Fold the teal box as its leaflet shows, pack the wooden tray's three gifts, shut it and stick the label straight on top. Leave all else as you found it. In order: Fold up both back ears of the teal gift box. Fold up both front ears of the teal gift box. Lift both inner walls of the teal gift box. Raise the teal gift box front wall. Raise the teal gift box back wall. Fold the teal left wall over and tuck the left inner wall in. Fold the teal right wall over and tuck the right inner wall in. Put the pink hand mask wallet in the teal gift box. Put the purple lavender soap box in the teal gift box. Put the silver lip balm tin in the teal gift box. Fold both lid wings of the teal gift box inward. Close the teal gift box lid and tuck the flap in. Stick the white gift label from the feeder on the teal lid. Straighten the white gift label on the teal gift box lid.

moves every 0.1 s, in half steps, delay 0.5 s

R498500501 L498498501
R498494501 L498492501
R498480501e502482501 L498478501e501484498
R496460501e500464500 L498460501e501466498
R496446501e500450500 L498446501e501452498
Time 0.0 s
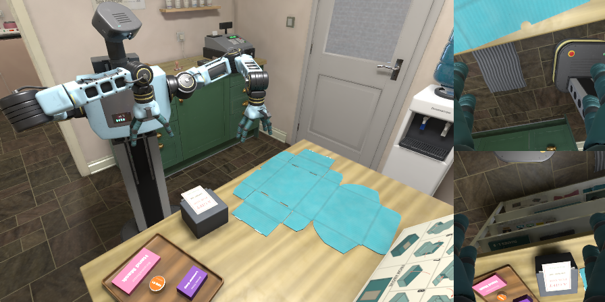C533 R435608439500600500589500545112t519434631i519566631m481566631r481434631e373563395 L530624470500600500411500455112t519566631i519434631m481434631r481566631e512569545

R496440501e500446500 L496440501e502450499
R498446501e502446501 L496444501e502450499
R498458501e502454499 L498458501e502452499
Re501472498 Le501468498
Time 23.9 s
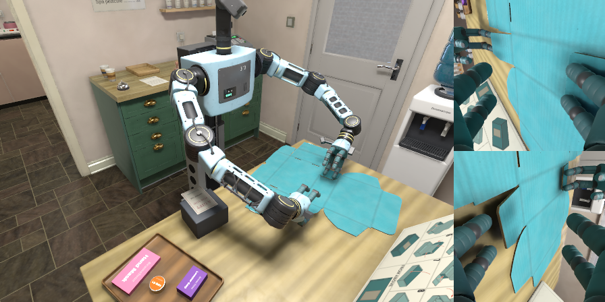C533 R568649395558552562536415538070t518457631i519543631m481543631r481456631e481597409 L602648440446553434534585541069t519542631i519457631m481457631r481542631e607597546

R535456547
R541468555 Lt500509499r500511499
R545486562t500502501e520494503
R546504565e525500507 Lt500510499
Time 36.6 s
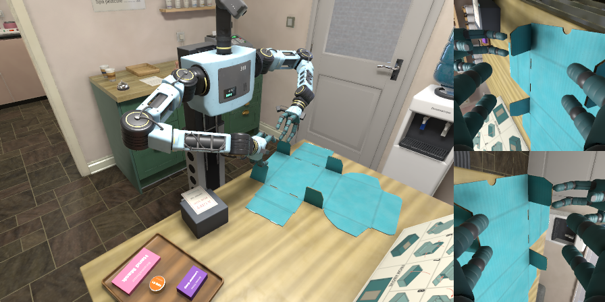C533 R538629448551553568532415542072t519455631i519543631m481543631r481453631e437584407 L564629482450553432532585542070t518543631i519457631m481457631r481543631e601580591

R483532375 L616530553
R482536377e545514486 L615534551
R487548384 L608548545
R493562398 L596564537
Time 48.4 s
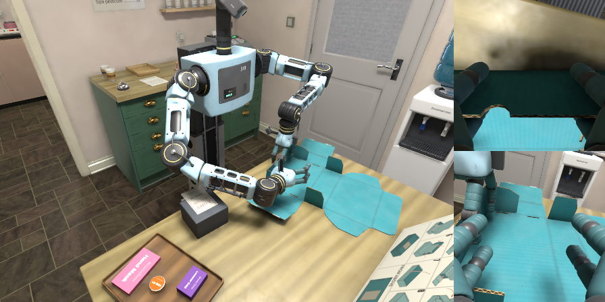C533 R564639431562516577579482441079t518452631i519548631m481548631r481452631e460614415 L561654465500600500560500580077t519547631i519454631m481454631r481546631e605582525

R538484461523502500500r500501500e562508515 Lm500498501
R562490455517510507500r500502500e577498513 Lr500499502
R580496450513514512500e592486513 Lm500497501
R585504447511516513500e599472511
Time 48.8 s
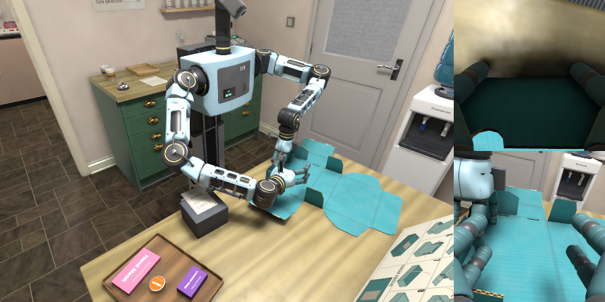C533 R564638430561512578579484441079t518452631i519548631m481548631r481451631e462615416 L562659465501600499560501580077t519547631i519454631m481455631r481547630e605584525

R574534456500516516500e593472516 L504520501
R557564472489516518500e576476517 Lm500496501
R530584490479512523500 Lr500499502
R507580504477508525500i500499500r500502501
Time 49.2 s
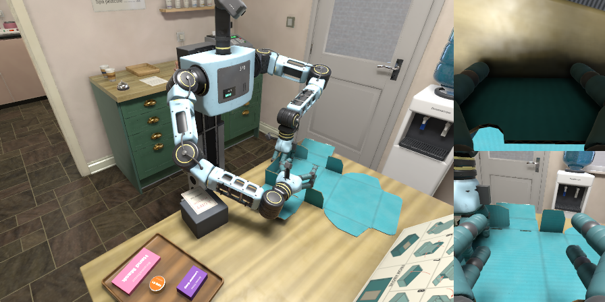C533 R569635423562500579579492439079t518452631i519548631m481548631r481450631e472616418 L562659464501600498560501580077t519547631i519454631m481455631r481547630e605584525

R488538513489508518500t500504500i500493500m500494500r500508501
R480490519509512507500i500495500m500496500r500506500 Li500500499
R476458520521514498500t500501500i500499500m500499500r500501500 L504520501r500499501
R473450524529516493500t500505500i500492500m500489500r500508500 Lm500495500
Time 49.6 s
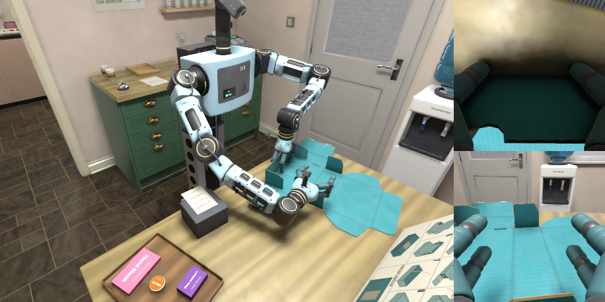C533 R582639416568504573573500432079t518452631i519548631m481548631r481451631e489611420 L562659465501600499560500580077t519547631i519454631m481455631r481547631e605584524

R468452524529516493500t500513499i500480498m500475499r500519498
R465458528526516495500t500515499i500477498m500472499r500523498 Li500499500
R463470529518516497500t500515498i500475495m500469496r500524495
R460482532509512496500t500499501i500506501m500498501r500494501
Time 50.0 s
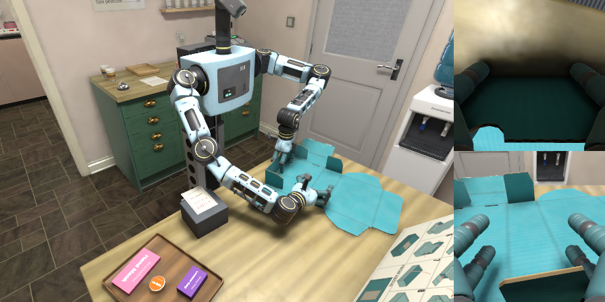C533 R582647417571516569569502428072t518455631i519544631m481547631r481456631e483614419 L562659465502600499560500580077t519547631i519454631m481455631r481547631e605584524

R453494535500500494500t500495501 Lt500500501m500495501
R447502533494484492500t500497501i500512502m500507501r500489502
R447508533493472490500m500502500 Lm500494501
R452512532493466490500m500498500 Li500499501
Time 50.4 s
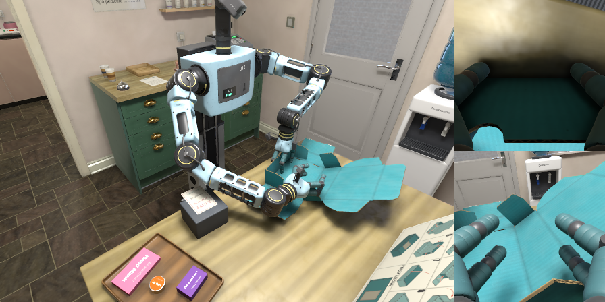C533 R578638421577504564563511423046t518466631i519528630m481536631r481471630e469618419 L562659465502600499560500580077t519547631i519454631m481454631r481546631e605584524

R456518531494466492500m500497500
R463520527494466492500m500496500 Lt500499499
R481522524490476493500m500495500
R502522523488486492500m500495500 Li500501500
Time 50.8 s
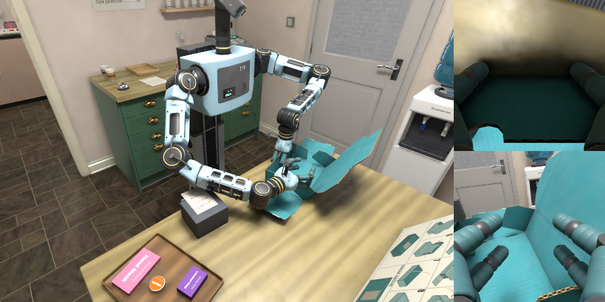C533 R570636426578501563562509422048t518467631i519531631m481535631r481468631e458620420 L562659465502600499560500580077t519547632i519453631m481454631r481546631e605584524

R513520522m500495500 Lm500493500
R513520520 Lt500501500
Rm500496500r500497500
R502516507
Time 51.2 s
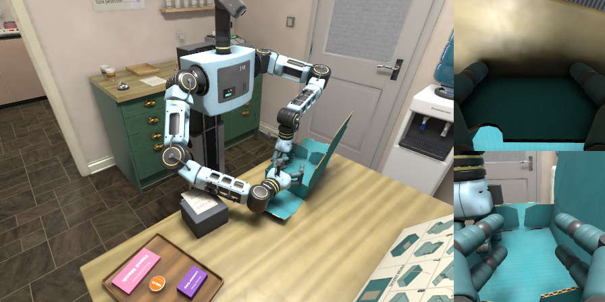C533 R561638432565500576576501435047t518468631i519532631m481535631r481468631e459620420 L562659465501600498560500580078t519546632i519452631m481454631r481546631e605584525

Rr500496500
hold
Rr500495500 Lr500501501
L502518499
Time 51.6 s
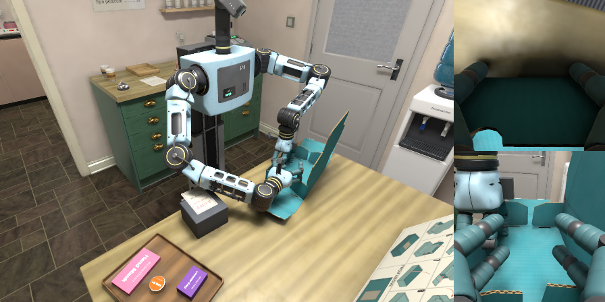C533 R562639435560504580580496441047t518468631i519532631m481532631r481471631e462620420 L562659465501600499560500580077t519546631i519453631m481454631r481546631e605584525

Rr500495500 L502502499m500493499
L502482501t500495500i500504500m500501500r500496501
L500452500m500503500r500496500
Rm500499499r500496499 L498420501t500495500i500504500r500497499
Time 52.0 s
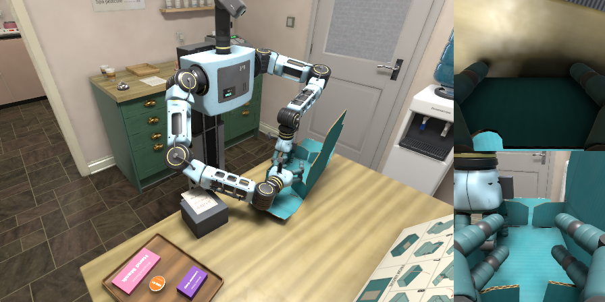C533 R563639436560505580580496441047t518468631i519532631m481531631r481470631e462620420 L562659465501600499560500580077t519546631i519453631m481454631r481546631e605584525

L497402503t500495500i500504500m500504500r500497499
L500400506t500495500i500504500m500504500r500496500
Rm500501500r500497500 L514410516496500505500t500495500i500504500m500504500r500495500
L531422531489500509500t500495500i500504500m500504500r500495500
L552444552482500514500t500495500i500505500m500504500r500495500e535478613
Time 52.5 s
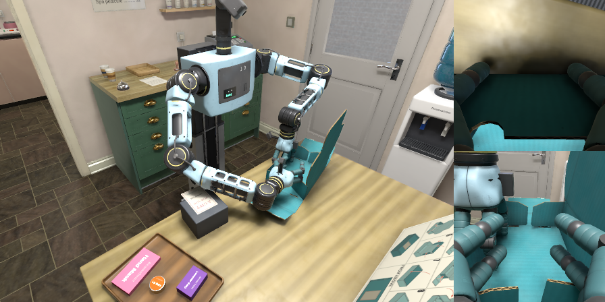C533 R563639436560505580580497441047t518468631i519532631m481530631r481467631e461620420 L562656465500600500560500580071t519543631i519455631m481452631r481543632e605583525

Rm500501500r500498500 L567464564477500516500t500495500i500505500m500504500r500495500
L574478570476500520500t500495500i500505500m500505500r500495500
L575482573476500520500t500495500i500505500m500505500r500495500
L575488573476500520500t500495500i500505500m500505500r500495500
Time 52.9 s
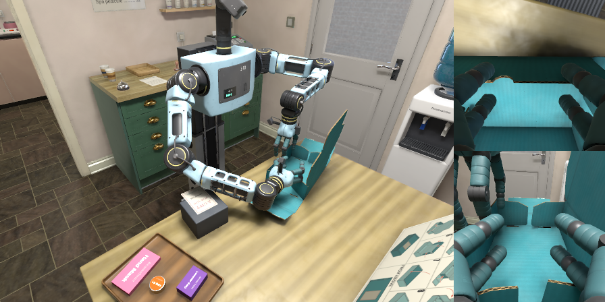C533 R563639436560505580580496441047t518468631i519532631m481530631r481468631e461620420 L563640466499600499560501580062t519537631i519459631m481457631r481539631e607576528

Rm500500501 L575496573474500518500t500495500i500505500m500505500r500495500
L575508573476500518500t500495500i500505500m500505500r500495500
L573518574477500516500t500495500i500506500m500505500r500495500
Rr500499499 L571526572479500517500t500495500i500506500m500505500r500494500
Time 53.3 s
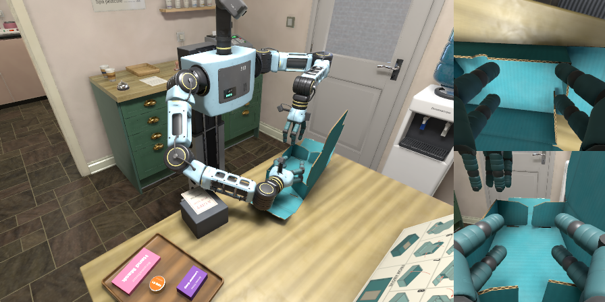C533 R563639436560505580580496441047t518468631i519532631m481532631r481467631e461620420 L573632475490598486559517579050t519531631i519465631m481461631r481534631e613574551

Rm500498500 L569530571479500515500t500495500i500506500m500505500r500494500
L569532571479500515500t500495500i500506500m500506500r500494500
Rr500498500 L568534571481500516500t500495500i500506500m500506500r500494500
Rm500498499 L564544568484500512500t500495500i500506500m500506500r500494500
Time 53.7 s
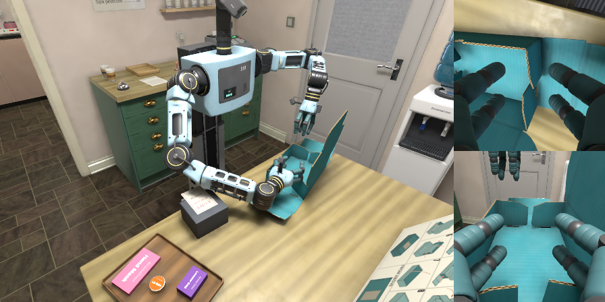C533 R563639436560505580580496441047t518468631i519532631m481533631r481468631e461620420 L586630488478593471556536574039t519525631i519470631m481467631r481528631e608575579

Rm500497499r500497500 L557556564487500509500t500495500i500506500m500506500r500494500
L547568555490500506500t500495500i500506500m500506500r500494500
Rr500497500 L535576545t500495500i500506500m500506500r500494500
Rm500499500 L522574531t500495500i500506500m500506500r500494500
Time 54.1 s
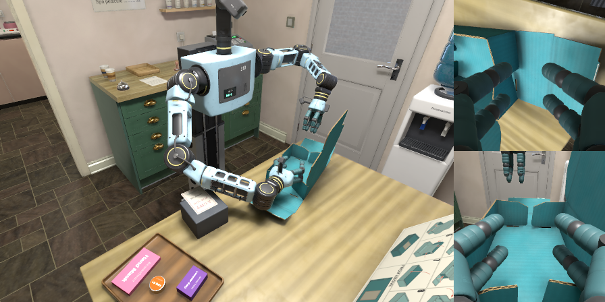C533 R563639436560505580580496441047t518468631i519532631m481533632r481469630e461620420 L598635500469586459551552569026t519519631i519477631m481473631r481522631e599575596

L512566518t500495500i500506500m500506500r500494500
L504542507t500495500i500506500m500506500r500494500
L499520502i500506500m500506500r500494500
Rr500497501 Li500505500m500506500
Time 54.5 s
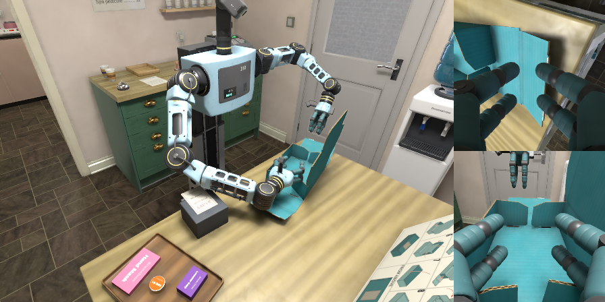C533 R563639436560505580580496440047t518468631i519532631m481531631r481469631e461620420 L608644511463579451547561563013t519512631i519484631m481480631r481515631e594574601

Rm500500501 Lm500506500
Li500504499m500506500
Rr500498500 Lt500495498i500507497m500505498r500495498
Lt500496498
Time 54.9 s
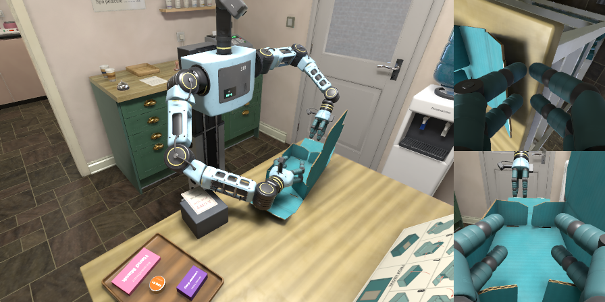C533 R563639436560505580580496440047t518468631i519532631m481531631r481468631e461620420 L612655516463578450547562563000t519506631i519491632m481487631r481508631e596576599

Rr500499499 L497498497
Rm500498500 L497498495i500507497
Rr500499499 Lt500495499m500505498r500494498
Lt500496498r500494497
Rm500498499 Li500506497r500495497
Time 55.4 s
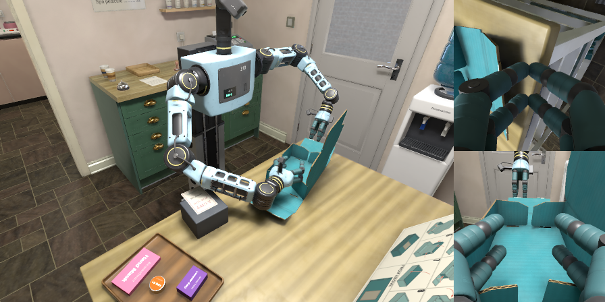C533 R563639436560505580580496440047t518468631i519532631m481532632r481467632e461620420 L612656516463579450547562563000t519505631i519493632m481492632r481505632e596576599

Lt500497498i500505497m500503498r500496498
Li500507496m500505497r500495497
Rr500498500 L495504495i500507497
L491510489m500505498
L486514482497500503500i500506497
L483508479489500509500
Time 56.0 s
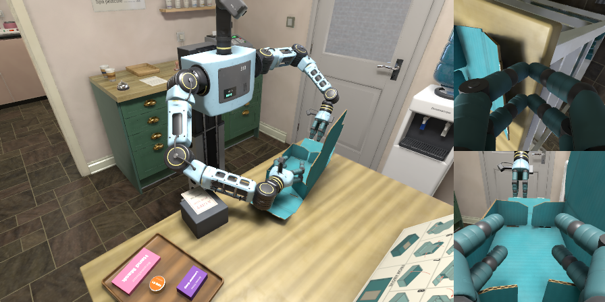C533 R563639436560505580580496440047t518468631i519532631m481531631r481468631e461620420 L612656515463579450547562563000t519505631i519493632m481492631r481504631e596576599

Rm500500501 L482500476481500516500r500496498
L480490476474500520500
L481484478469500522500t500498499i500504498m500504498r500497498
L483484481468500524500t500502499i500500499m500501499r500501499
L478486469469500522500t500508500i500492500m500495500r500508500
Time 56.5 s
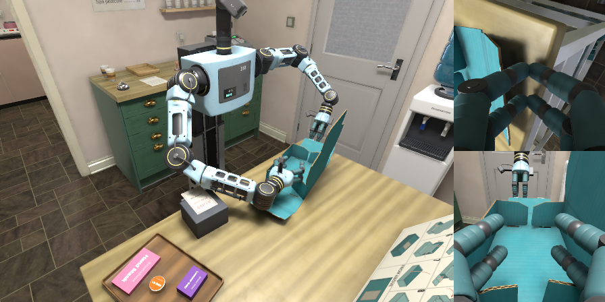C533 R563639436560505580580496440047t518468631i519532631m481531631r481468631e461620420 L610657513462578450547563562000t519506631i519493631m481492631r481504631e597577598

Rm500499499 L462494450471500521500t500510500i500490500m500493500r500510500
L455494438472498519500t500510501i500488501m500491501r500510501e519520470
L454490442474498518500t500505500i500490500e514526473
Rr500498500 L462482450474500518500t500503500i500492500m500496500r500504500e502536486
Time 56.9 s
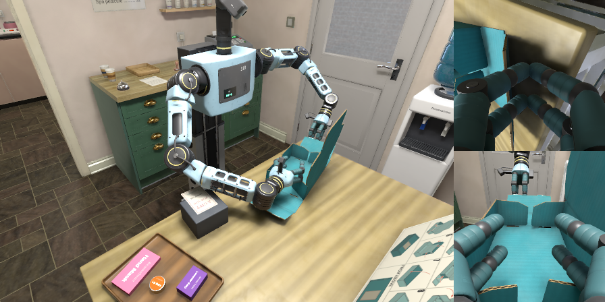C533 R563639436560505580580496440047t518468631i519532631m481532632r481468631e461620420 L607656509454564439538577551000t519506631i519493631m481492631r481505631e598578597

L463472454479500515500t500503500i500492501m500495500r500504500e495538495
L459464447484500512500i500492501m500494500r500504500
L451458437t500504500i500491501m500491501r500505500
L446458431502500501500m500492501
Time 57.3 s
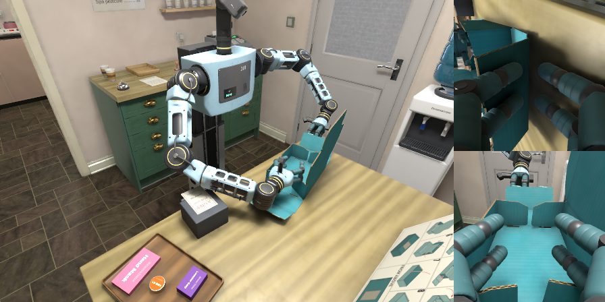C533 R563639436560505580580497440047t518468631i519532631m481532631r481468631e461620420 L601654501447546429527589537016t519517631i519485631m481485631r481515631e600581593

L448466434515500490500t500503500i500498500m500492501r500504500
L452476441526502480500i500502500m500495500
Rm500499501 L463486454532502476500m500498500
L476492468535500472500t500502500i500501500m500498500r500503500
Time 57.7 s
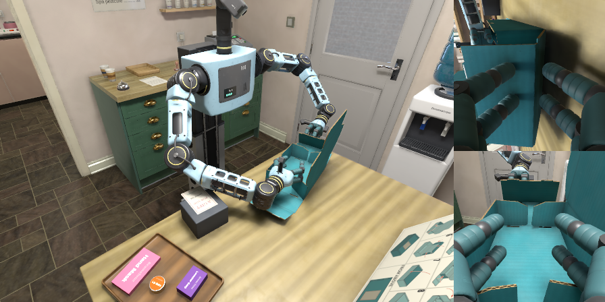C533 R563639436560505580580497440047t518468631i519532631m481532631r481467631e461620420 L595649493443532424519595526027t519520631i519477631m481481630r481519631e600587591

Rr500498501 L485498479537498471500m500501500r500502500
L490504485540498469500t500503500i500499500m500501500r500503500
R488510505505500495500 L490510485540500469500t500503500i500498500m500501500r500503500
R481506509509500496500r500499500 L488518482540500469500
